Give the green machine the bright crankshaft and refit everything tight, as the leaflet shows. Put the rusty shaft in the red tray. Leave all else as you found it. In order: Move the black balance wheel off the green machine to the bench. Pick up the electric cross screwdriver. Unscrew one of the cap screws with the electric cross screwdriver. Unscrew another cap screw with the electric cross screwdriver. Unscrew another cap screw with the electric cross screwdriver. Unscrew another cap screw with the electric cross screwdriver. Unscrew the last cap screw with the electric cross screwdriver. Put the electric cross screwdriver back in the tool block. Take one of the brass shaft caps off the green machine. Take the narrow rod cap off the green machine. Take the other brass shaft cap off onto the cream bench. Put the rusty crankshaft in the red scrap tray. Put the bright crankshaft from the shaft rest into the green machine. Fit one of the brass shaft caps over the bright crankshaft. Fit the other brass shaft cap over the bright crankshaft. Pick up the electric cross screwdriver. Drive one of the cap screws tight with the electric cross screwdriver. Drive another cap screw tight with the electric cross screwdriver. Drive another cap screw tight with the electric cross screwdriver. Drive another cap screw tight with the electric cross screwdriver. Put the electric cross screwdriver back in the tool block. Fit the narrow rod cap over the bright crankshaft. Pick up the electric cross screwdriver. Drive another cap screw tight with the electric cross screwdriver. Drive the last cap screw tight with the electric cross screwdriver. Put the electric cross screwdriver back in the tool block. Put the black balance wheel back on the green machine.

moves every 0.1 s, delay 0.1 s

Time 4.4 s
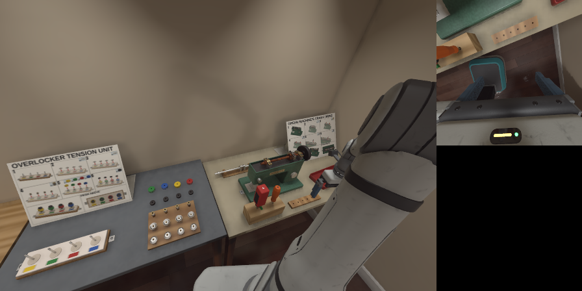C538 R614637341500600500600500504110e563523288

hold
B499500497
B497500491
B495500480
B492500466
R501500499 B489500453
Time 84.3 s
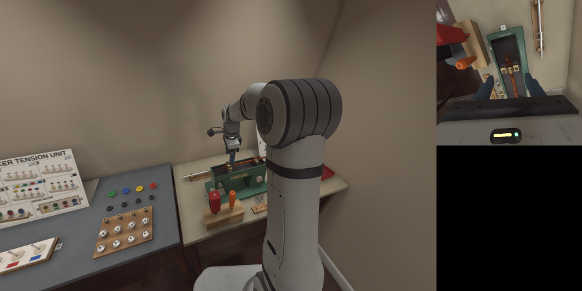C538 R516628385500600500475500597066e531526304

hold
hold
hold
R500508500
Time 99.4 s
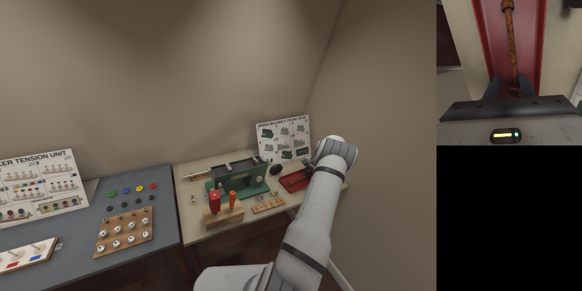C538 R640682404500600500463500593041e592577337

R495449500
R487441501
R479439501
R468443502
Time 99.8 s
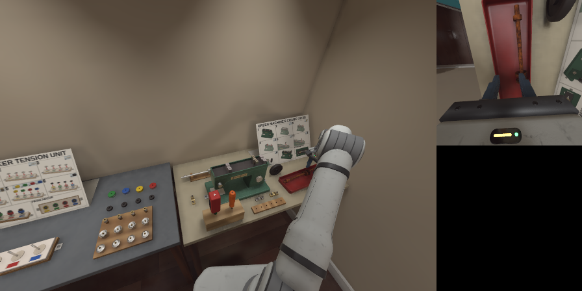C538 R637664404500600500463499593041e589568334

R458449502
R448460503
R441469504500501500500
R437479504
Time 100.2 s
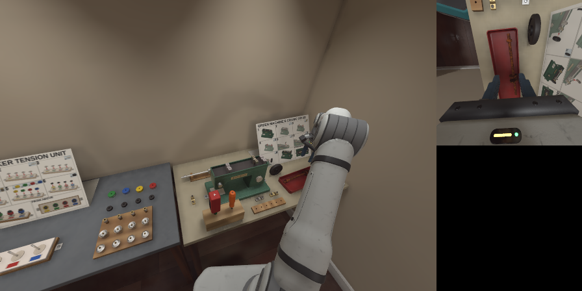C538 R618642405500600500463500593041e574550328

R434486504
R433491504
R433492504
R434492504
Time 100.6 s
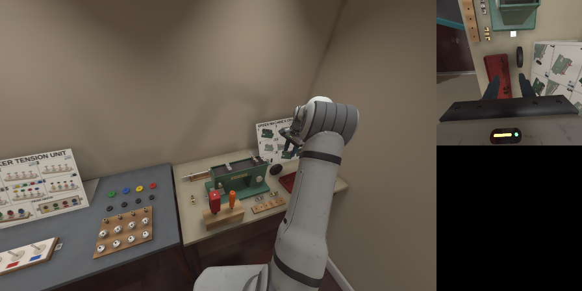C538 R592636407501600500464500593041e560542325

R434492504
R433492504
R433492505
R433493504500501501500
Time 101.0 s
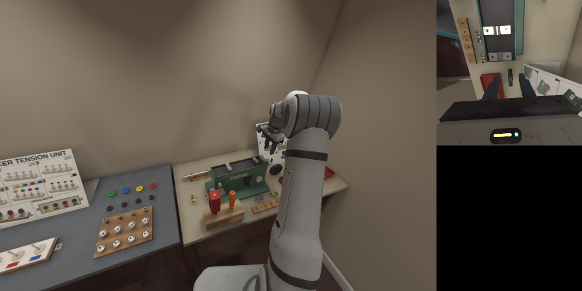C538 R564633409501600501464500593041e548538324

R433493504
R433492504
R433492505
R433494504
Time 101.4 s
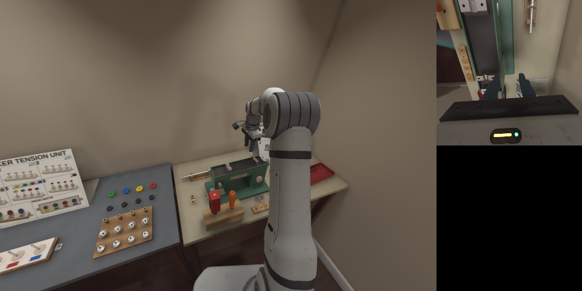C538 R537630411500600501465500594041e537538324

R433496504
R434501504
R435509504
R439520504
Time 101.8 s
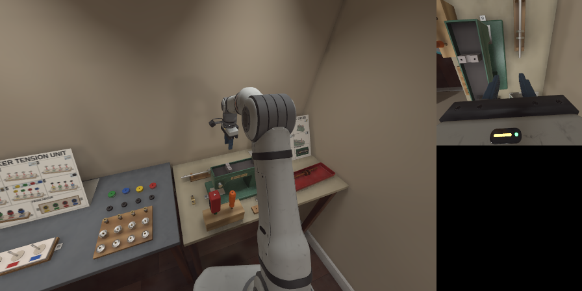C538 R510630412501600501465500594041e525541326

R444530504500501501500
R453542504
R462551503
R473559502
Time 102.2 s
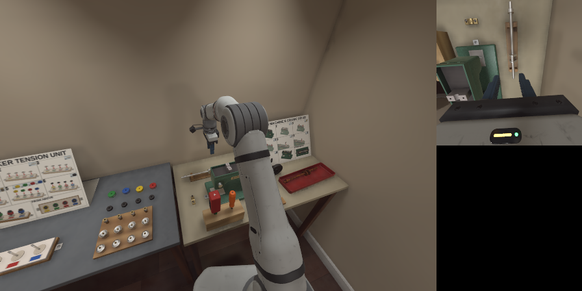C538 R489643414500600500466500594041e514550333

R483561501
R491552500
R496538500
R499520500
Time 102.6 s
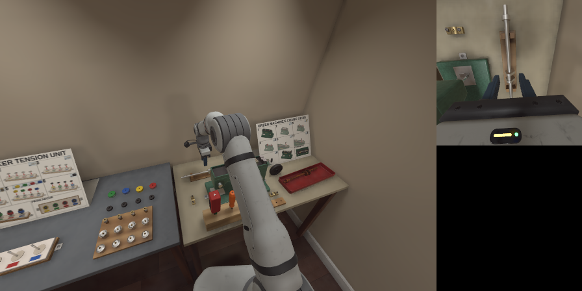C538 R482666414500600500466500594041e510560339

hold
hold
hold
hold
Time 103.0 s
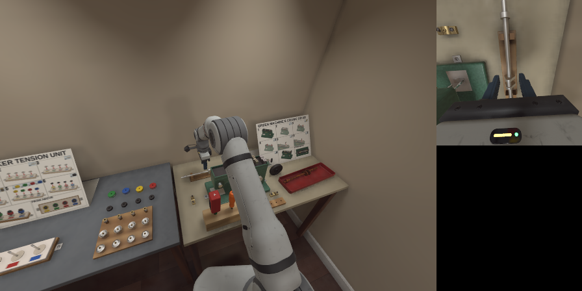C538 R482669414500600501466499594041e509561340

R501508501507501502500
R501517501514502505500
R501524500513502505500
R501526500508501503500
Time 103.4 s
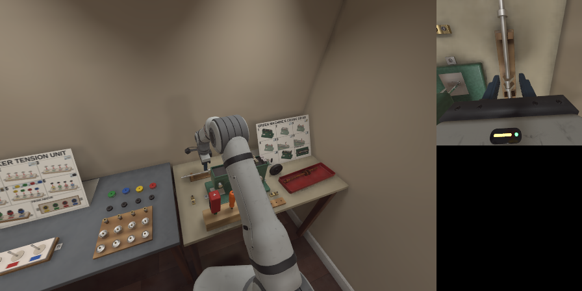C538 R482674415496599512467487594041e510558339

R500529501504501501500
R500528500
R500518499
hold
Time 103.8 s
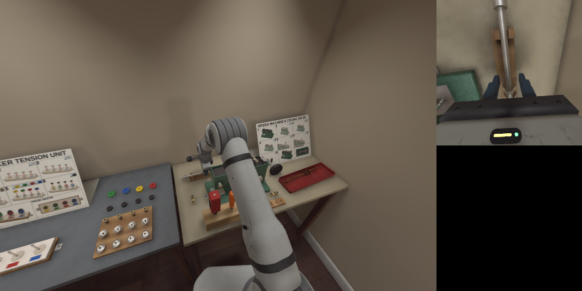C538 R482685415494598517469482593041e509563342

hold
R500499500500500500460
hold
hold
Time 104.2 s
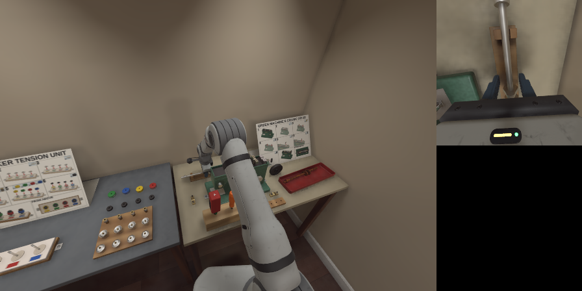C538 R482686415494598517469482593034e509563342

hold
hold
hold
hold
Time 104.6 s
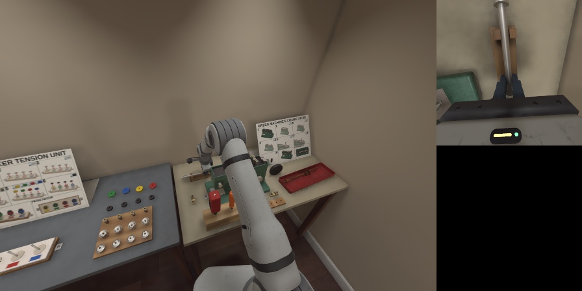C538 R482686415494598517469482593012e509563342

hold
R500494500
R500488500
R500483500
R501480499
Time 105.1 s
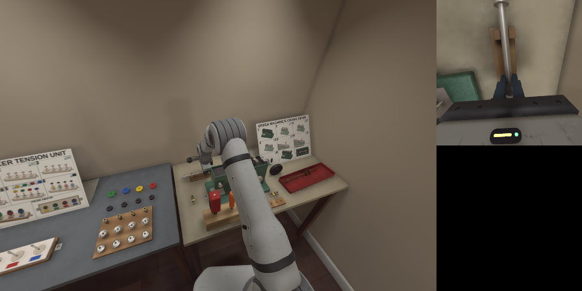C538 R482683415494598517469482593012e509561340

R502469499499500500500
R504456498498500500500
R511445496497500499500
R518441493497500499500
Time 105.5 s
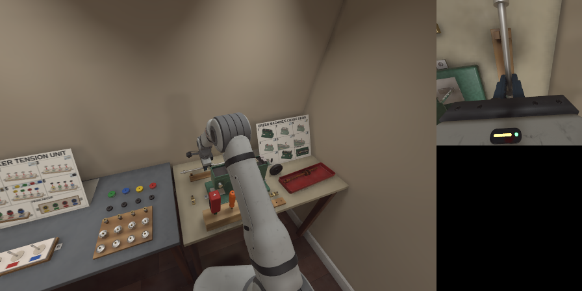C538 R483669414495599515469484594012e512553335

R528442490496500499500
R537447486496500499500
R546455484496500498500
R551462482496500498500
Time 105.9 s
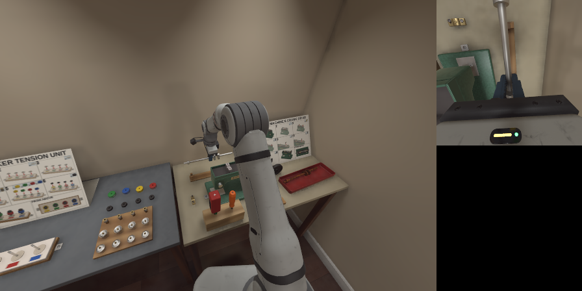C538 R496647410496599511468489594012e521541325

R556469480496500498500
R558473480496500499500
R560476479496500499500
R559477479497500498500
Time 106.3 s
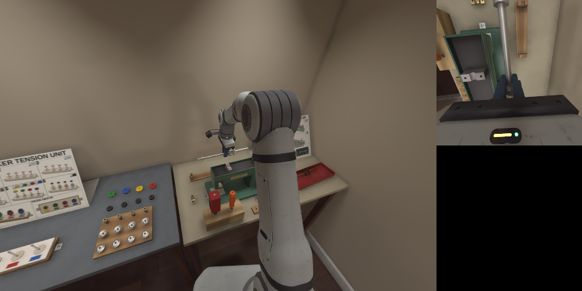C538 R518635402498600505468494595012e532532316

R555479481497500498500
R548483483497500498500
R534497488497500499500
R520509493498500499500
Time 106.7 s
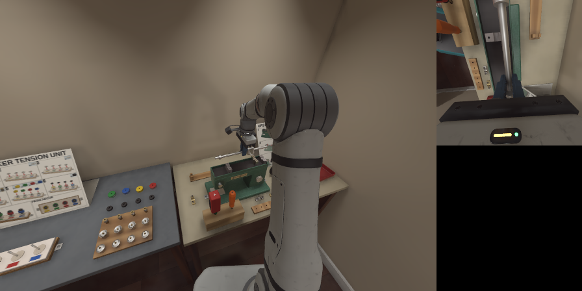C538 R539628395500600502468498595012e539529310

R508513497
R503508499
hold
R500500500
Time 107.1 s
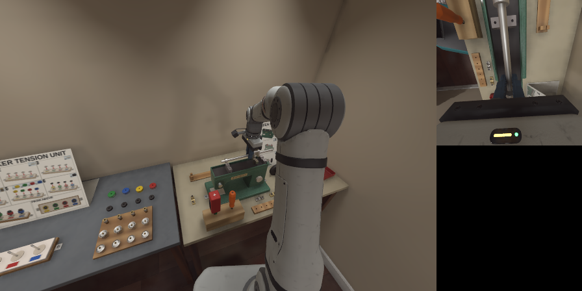C538 R542632394500600500468500595012e540529311

hold
hold
R500502499
R500506499
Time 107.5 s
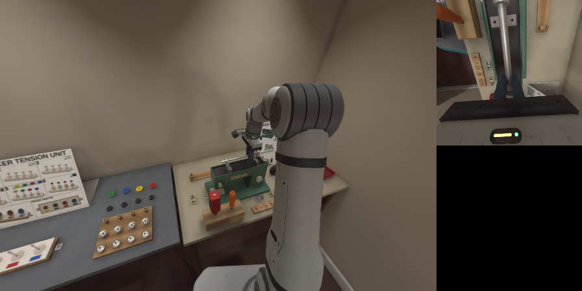C538 R542632394500600500468500595012e540530311

R500510499
R500511500
R500512500
R500512500
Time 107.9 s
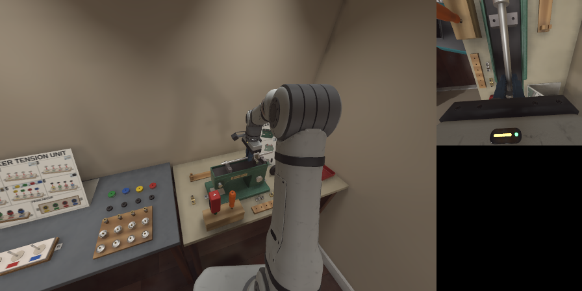C538 R542637394500600500468500595012e540531314

R500511499
R500509499
R500507500
R500506500
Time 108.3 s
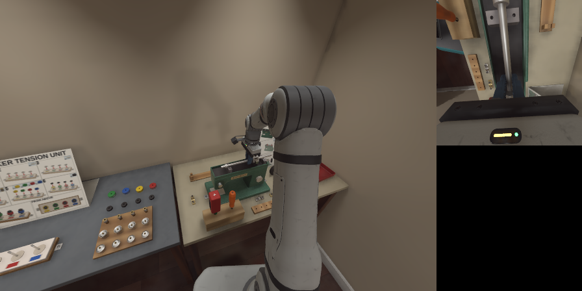C538 R542642394500600500468500595012e540532316

R500503500
hold
hold
hold
R500500500499500500525
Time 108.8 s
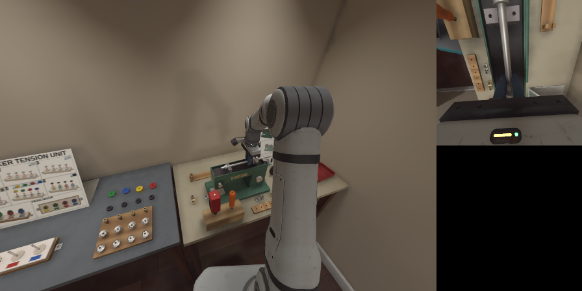C538 R542643394500600500468500595012e540532316

hold
R500500500500500500500
hold
hold
